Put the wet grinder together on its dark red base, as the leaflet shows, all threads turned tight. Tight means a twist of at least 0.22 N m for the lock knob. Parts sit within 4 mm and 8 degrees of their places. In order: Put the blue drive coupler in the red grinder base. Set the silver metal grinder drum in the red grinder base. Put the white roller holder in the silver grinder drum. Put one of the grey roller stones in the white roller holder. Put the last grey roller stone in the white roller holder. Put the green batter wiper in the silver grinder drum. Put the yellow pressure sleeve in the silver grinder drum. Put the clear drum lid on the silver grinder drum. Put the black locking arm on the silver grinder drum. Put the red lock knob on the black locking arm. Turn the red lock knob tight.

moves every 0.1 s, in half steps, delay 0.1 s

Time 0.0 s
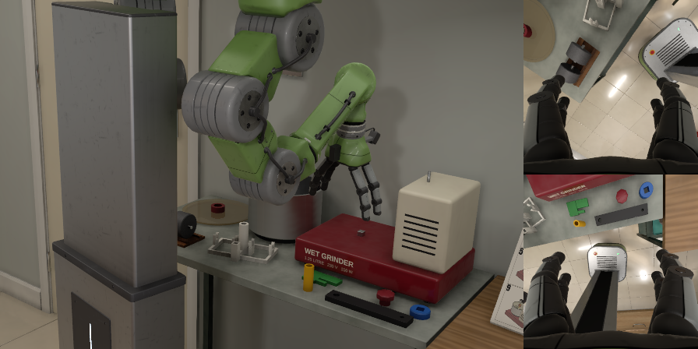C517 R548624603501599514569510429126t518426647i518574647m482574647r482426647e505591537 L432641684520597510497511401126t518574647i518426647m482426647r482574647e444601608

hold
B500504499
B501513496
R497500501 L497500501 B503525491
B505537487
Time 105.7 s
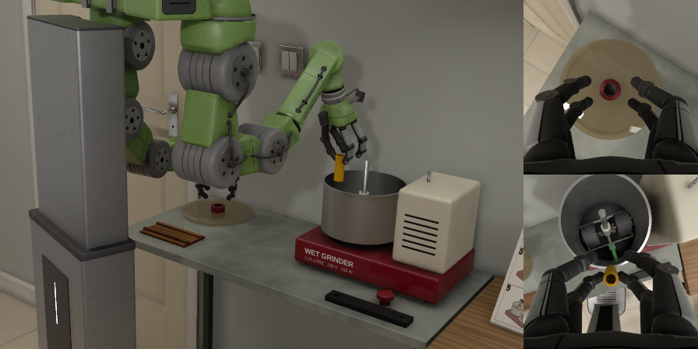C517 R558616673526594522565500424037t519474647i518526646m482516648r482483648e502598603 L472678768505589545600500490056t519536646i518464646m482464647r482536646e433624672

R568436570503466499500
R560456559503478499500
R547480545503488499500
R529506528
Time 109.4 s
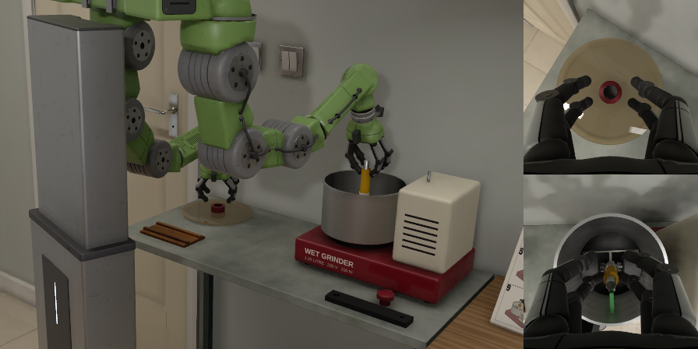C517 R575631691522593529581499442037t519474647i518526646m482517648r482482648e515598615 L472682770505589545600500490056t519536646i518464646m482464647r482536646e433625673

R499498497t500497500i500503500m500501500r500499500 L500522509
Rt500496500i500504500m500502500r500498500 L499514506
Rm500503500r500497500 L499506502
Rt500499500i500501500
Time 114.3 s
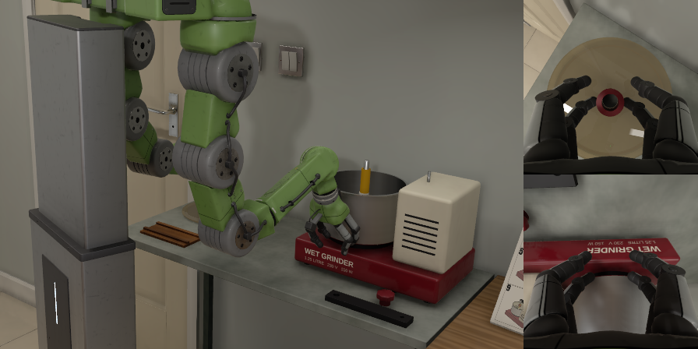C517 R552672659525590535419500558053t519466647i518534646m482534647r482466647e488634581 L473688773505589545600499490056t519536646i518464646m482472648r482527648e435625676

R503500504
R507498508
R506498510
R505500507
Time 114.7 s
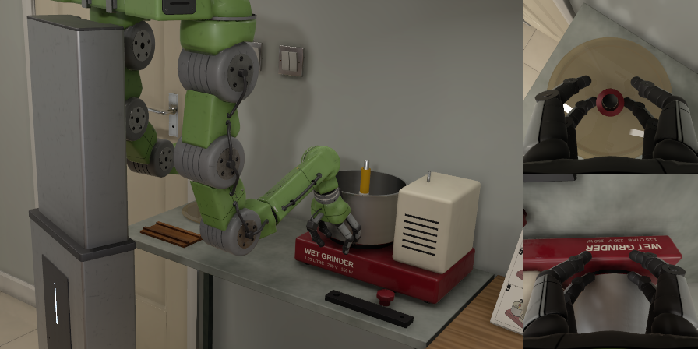C517 R553672661525590535419500558053t519466647i518534646m482534647r482466647e489634582 L473688773505589545600500490056t519536646i518464646m482472648r482527648e435625676

R504500504
R504498504
R505498507r500499500
hold
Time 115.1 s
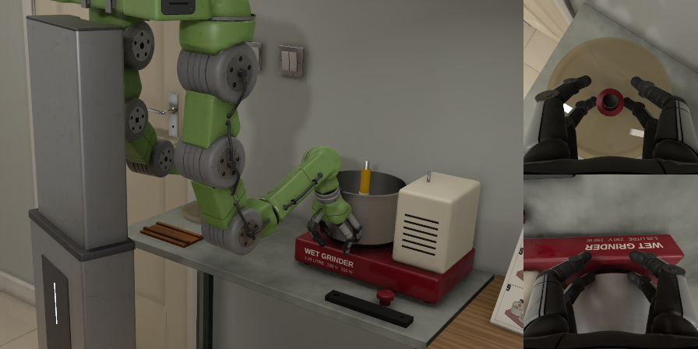C517 R554672661525591534419500559053t519466647i518534646m482534647r482466646e490634583 L473688773505589545600499490056t519536646i518464646m482472648r482527648e435625676

Rr500499500
hold
hold
hold
R501498503500500500500
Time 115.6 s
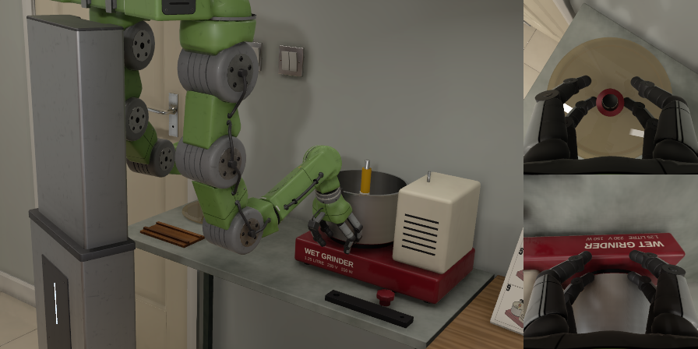C517 R554672662524591535419500558053t519466647i518534646m482534647r482465646e490634583 L473688773505589545600499490056t519536646i518464646m482472648r482527648e435625676

hold
R499498502501502498500
R498498504501504498500
R498498504500504500500
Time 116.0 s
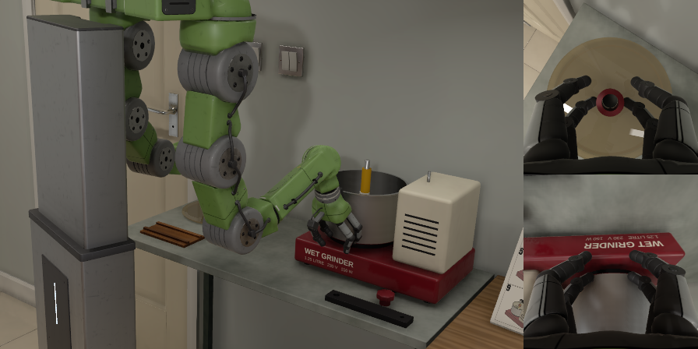C517 R554672662525591534419500559053t519466647i518534646m482534647r482464646e490634583 L473688773505589545600499490056t519536646i518464646m482472648r482527648e435625676

R499496502500504500500
R499498502r500501500
Rm500501500
hold
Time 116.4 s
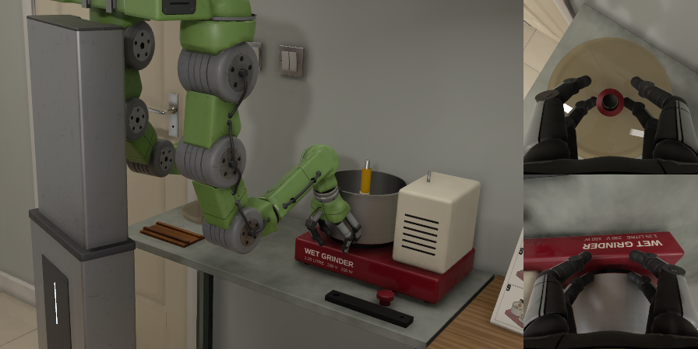C517 R553672663526591533421500561053t519466647i518534646m482534646r482465646e490634584 L473688773505589545600499490056t519536646i518464646m482472648r482527648e435625676

hold
R491488487t500494500i500506500m500507500r500495500
R479474470501500498500t500493500i500507500m500510500r500492500
R471460454500494496500m500507500r500494500
R473444446498486490500m500503500
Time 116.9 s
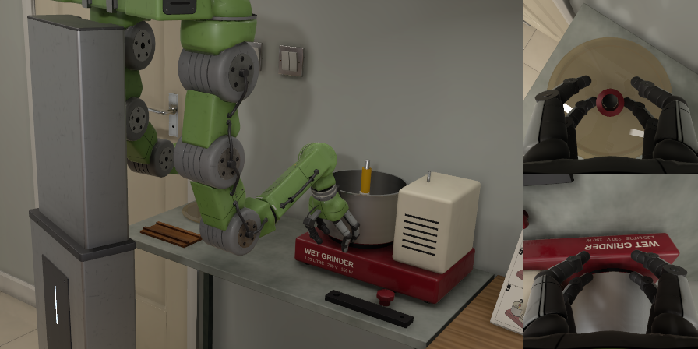C517 R551669660526590534421500561061t519461647i518538646m482539647r482461647e488634581 L473688773505589545600500490056t519536646i518464646m482472648r482527648e435625676

R494420454492470480500
R520402470485454472500m500499500
R547394494478444471500
R567396513475440474500
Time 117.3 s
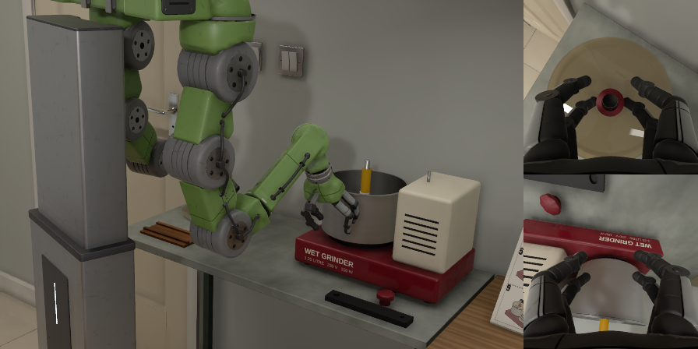C517 R550653651531588535410515542066t519459647i518541646m482542646r482459646e485633577 L473688773505589545600499490056t519536646i518464646m482472648r482527648e435625676

R579400530469436482500
R582406543463432488500
R576422553462430497500
R569444563460432505500
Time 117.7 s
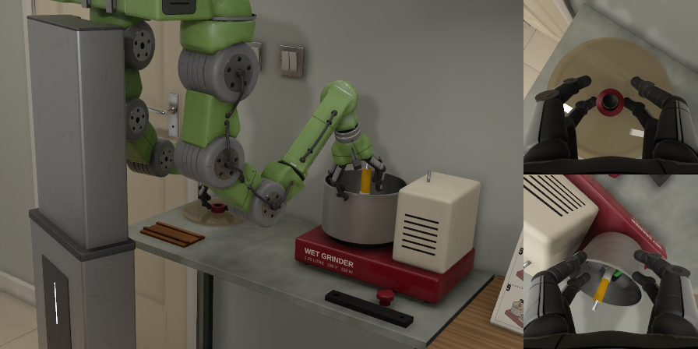C517 R566631657528592529406532490066t519459647i518541646m482542646r482459646e504620595 L473688773505589545600500490056t519536646i518464646m482472648r482527648e435625676

R557470570462434510500
R544494573466438514500
R536518571470442516500
R529544559476450517500
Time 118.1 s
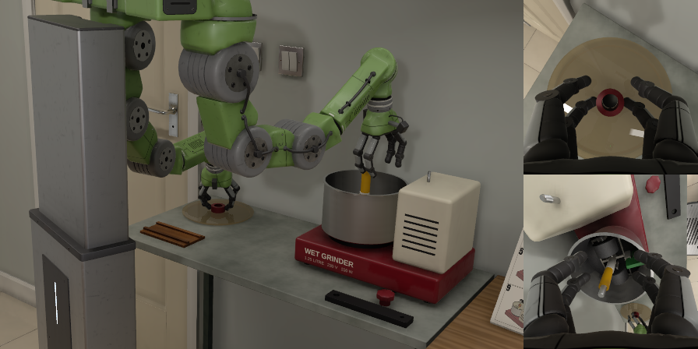C517 R579624672510599510422514439067t519459647i518541646m482542646r482459646e524595615 L473688773505589545600500490056t519536646i518464646m482472648r482527648e435625676

R518562540484464514500
R507564517492482507500
R499558502
R497554496
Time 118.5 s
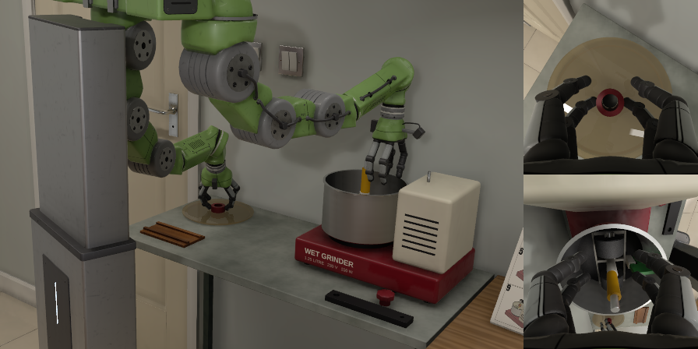C517 R584635681497600497441496419067t519459647i518541646m482542646r482459646e532584627 L473688773505589545600500490056t519536646i518464646m482472648r482527648e434625676

R497552496
R497552496501498498500
R499550497
R499542497
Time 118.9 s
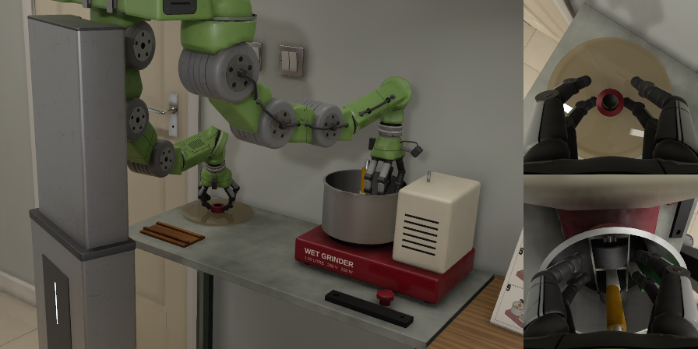C517 R583647681498600497442496419067t519459647i518541646m482542646r482459646e532589626 L473688773505589545600499490056t519536646i518464646m482472648r482527648e434625676

R499532497
R497518496
hold
R499500497
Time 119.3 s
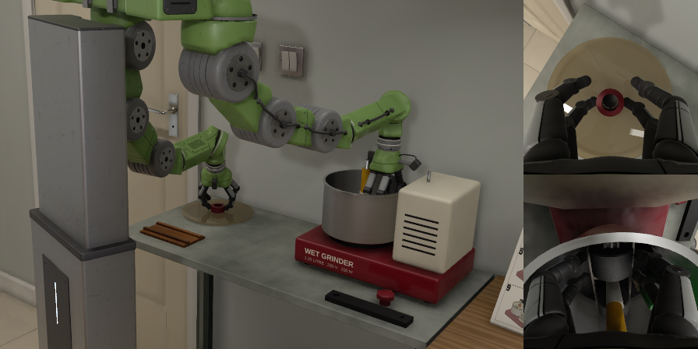C517 R584654681498600497442497419067t519459647i518541646m482542646r482459646e531592626 L473688773505589545600499490056t519536646i518464646m482472648r482527648e434625676

hold
hold
R497498496
R495498493
hold
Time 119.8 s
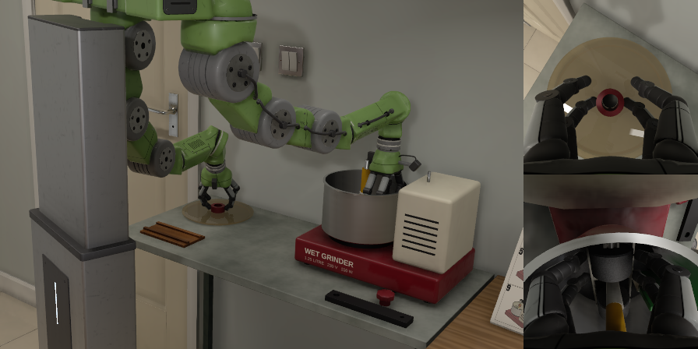C517 R583654681499600497442497419067t519459647i518541646m482542646r482459646e531592626 L473688773505589545600500490056t519536646i518464646m482472648r482527648e434625676

R496498494
hold
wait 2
R498498495
R496498494
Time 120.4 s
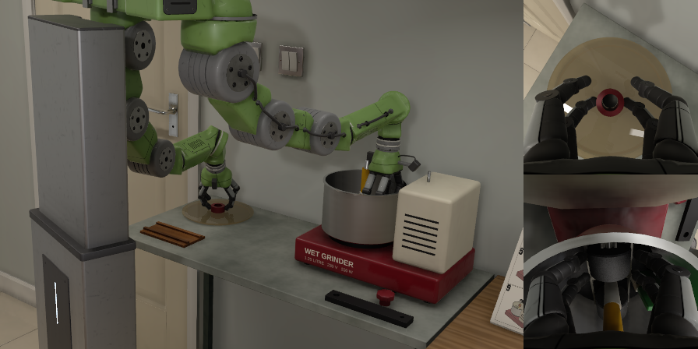C517 R583654680498600497442497419067t519459647i518541646m482542646r482459646e531593626 L473688773505589545600500490056t519536646i518464646m482472648r482527648e434625676

hold
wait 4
R497498496
hold
hold
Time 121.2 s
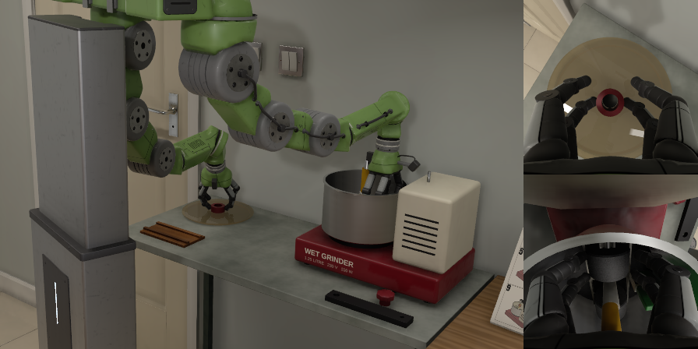C517 R583654680498600497442497419067t519459647i518541646m482542646r482458646e530594625 L473688773505589545600500490056t519536646i518464646m482472648r482527648e434625676

hold
R499476497 L500480500
R499452497 L501458498
R501436498 L506438492
R499428497 L514430480
